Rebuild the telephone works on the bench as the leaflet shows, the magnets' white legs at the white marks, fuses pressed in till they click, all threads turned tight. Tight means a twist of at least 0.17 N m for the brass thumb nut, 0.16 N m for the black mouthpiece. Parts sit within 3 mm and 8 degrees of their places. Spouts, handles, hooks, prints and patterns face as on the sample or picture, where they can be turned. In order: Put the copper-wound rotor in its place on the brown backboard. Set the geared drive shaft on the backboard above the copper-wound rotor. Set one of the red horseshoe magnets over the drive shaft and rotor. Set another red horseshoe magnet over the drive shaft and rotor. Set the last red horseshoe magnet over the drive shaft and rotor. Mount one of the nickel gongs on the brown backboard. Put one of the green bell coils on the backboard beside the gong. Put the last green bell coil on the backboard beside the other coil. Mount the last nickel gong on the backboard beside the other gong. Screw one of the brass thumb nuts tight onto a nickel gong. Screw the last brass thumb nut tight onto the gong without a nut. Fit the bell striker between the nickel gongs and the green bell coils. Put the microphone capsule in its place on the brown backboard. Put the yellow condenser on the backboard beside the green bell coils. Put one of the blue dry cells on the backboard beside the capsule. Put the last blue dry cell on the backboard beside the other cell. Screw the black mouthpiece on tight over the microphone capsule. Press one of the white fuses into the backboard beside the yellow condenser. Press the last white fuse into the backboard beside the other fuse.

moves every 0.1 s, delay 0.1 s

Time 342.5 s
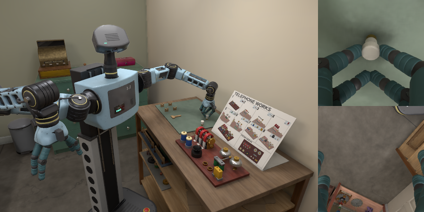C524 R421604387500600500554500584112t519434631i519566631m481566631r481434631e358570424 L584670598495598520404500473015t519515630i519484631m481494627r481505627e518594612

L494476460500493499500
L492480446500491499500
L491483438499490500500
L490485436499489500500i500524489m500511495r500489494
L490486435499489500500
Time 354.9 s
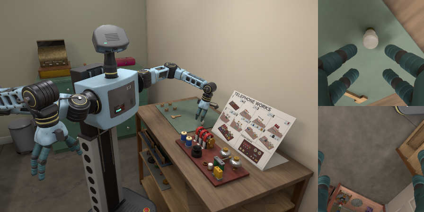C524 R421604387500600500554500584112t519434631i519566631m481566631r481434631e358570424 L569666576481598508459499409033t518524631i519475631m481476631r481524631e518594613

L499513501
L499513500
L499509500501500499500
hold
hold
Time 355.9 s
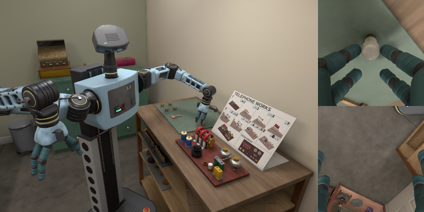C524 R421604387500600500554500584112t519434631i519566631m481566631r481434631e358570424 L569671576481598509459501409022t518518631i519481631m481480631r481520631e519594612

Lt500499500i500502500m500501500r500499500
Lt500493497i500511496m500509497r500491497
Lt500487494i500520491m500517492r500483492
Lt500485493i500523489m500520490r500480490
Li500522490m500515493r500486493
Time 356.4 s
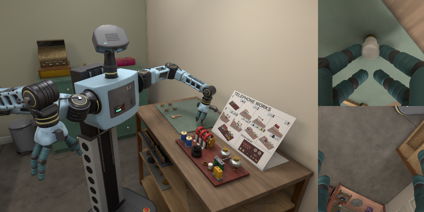C524 R421604387500600500554500584112t519434631i519566631m481566631r481434631e358570424 L569671576481598509459500409016t518515631i519483631m481492628r481508627e519594612

Lt500486495i500523490r500490496
Lt500485494i500524488m500511495r500489495
Li500525488
Li500524489
L499498501t500486495i500522490m500509496r500491496
L499491501t500487495m500508496r500492496
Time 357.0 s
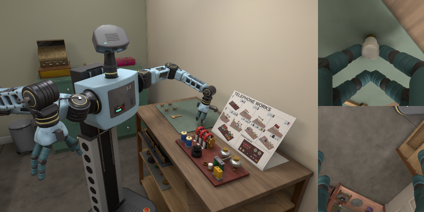C524 R421604387500600500554500584112t519434631i519566631m481566631r481434631e358570424 L569671576481598509459500409015t518515630i519483631m481494627r481505627e519594612

L499480500i500521491
L499466498t500488496i500520492m500507497r500493497
L498456495i500519492r500494497
L496452486m500506497
L494454474500499500500t500489496i500518493r500495498
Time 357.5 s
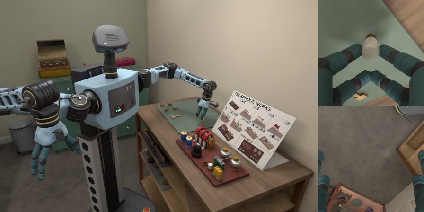C524 R421604387500600500554500584112t519434631i519566631m481566631r481434631e358570424 L569661575482598509459500409016t518515631i519483631m481494627r481506627e517594613

L492461461i500517493m500505498r500496498
L490470451501498500500t500490496m500504498
Re500500500 L489480444i500516494m500503499r500497499e525491476
L488487440500498500500t500491497e527489471
L487492438500497500500i500515494
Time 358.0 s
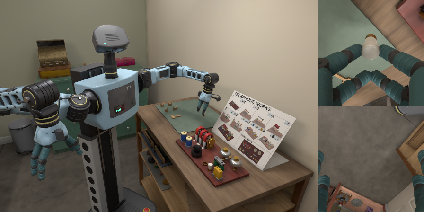C524 R421604387500600500554500584112t519434631i519566631m481566631r481434631e358570424 L566645558482598509460502408016t518515631i519483631m481494627r481506627e524591608

L486496437
L487499435500497500500r500497499
L487499435
L487499435499498500500e523492451
L486500435499498500500i500514495m500502499r500498499e519492451
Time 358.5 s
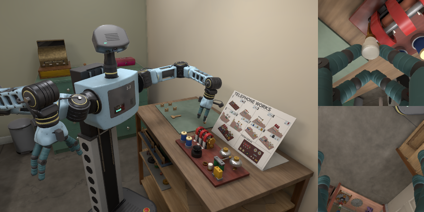C524 R421604387500600500554500584112t519434631i519566631m481566631r481434631e358570424 L562643530482598510463503407016t518515631i519483631m481493628r481507628e536587592

L487500435499497499500t500492497e516493448
L487500436e513496445
L487502437499498499500e509498444
L487505438499498500500
L488510441499498500500
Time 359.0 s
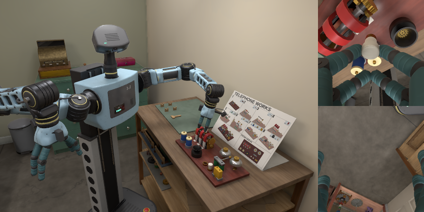C524 R421604387500600500554500584112t519434631i519566631m481566631r481434631e358570424 L557643501482598510466503406016t518515631i519483631m481493628r481507628e544584568

L489515444499498500500
L490522450499498499500
L491529457499498499500
L494536469
L496540479
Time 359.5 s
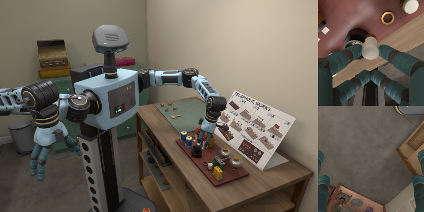C524 R421604387500600500554500584112t519434631i519566631m481566631r481434631e358571424 L554650476482598510469504405016t518515631i519483631m481493628r481507628e544588545

L498538490
L499530496
L500518500
L500508501
hold
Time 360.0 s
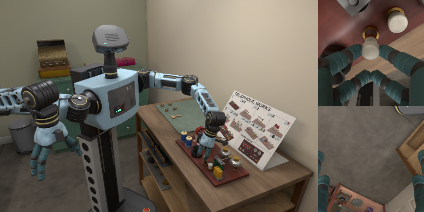C524 R421604387500600500554500584112t519434631i519566631m481566631r481434631e358571424 L553665470482598509470504405016t518515631i519483631m481493628r481507628e542595538

hold
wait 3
L500500502
L500500503
hold
L500499502
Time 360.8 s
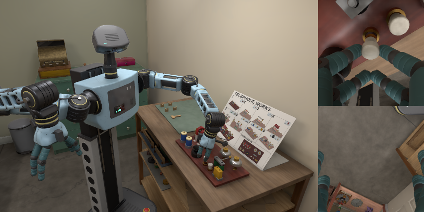C524 R421604387500600500554500584112t519434631i519566631m481566631r481434631e358571424 L553665471482598509470503405016t518515631i519483631m481493628r481507628e542595538

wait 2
L499501501499500500500
L499504501
L499507502
L500508502
L500506501
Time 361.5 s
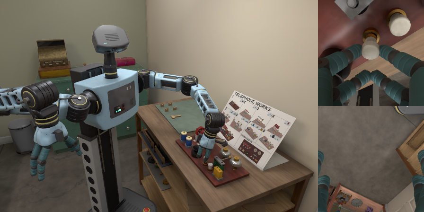C524 R421604387500600500554500584112t519434631i519566631m481566631r481434631e358571424 L553667471482598508470503405016t518515631i519483631m481493628r481507628e542596538

Li500515494
Lt501491497i500516493m500503498r500497498
Lm500504498r500496498
Lt500490497i500517493
Lt500486495i500522490m500510495r500490495
